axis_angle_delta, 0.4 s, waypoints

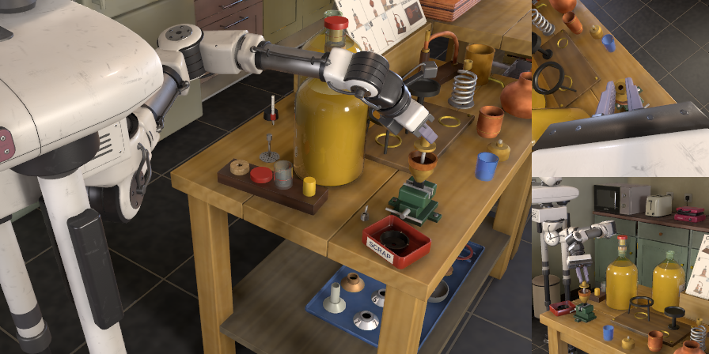R 831 -216 194, 66 -23 -72, -34 -94 0, 19. Base. Camera -134 -722 802, 59 58 -56, 70 -72 -1

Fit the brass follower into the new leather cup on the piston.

position: 0.0 0.0 -1.0; rotation: 0.19 -0.98 -0.09 0.1; gripper: 1.7
base: 0.0 0.0 0.0
